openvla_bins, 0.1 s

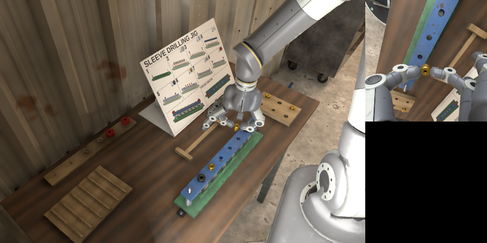R 175 17 948, -1 69 72, -96 -22 19, 15, tips 0 -22 158, 30 99 174, 0 17 160, -30 98 174. Base. Camera 816, 2 -70 -72

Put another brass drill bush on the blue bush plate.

118 139 118 128 134 135 1 128 128 128 128 128 128 128 128 128 128 128 128 128 128 128
